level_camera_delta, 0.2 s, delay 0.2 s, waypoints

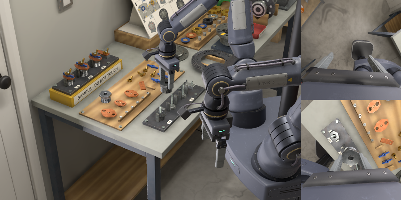R 48 1083 1653, -1 100 0, -49 -1 87, 52. L 156 901 1040, 0 100 0, -21 0 98, 110. Base. Camera 1210, -1 58 82, 100 1 0

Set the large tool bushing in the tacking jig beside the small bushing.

R522535488500501499490 L500499500500500500500 B500500500
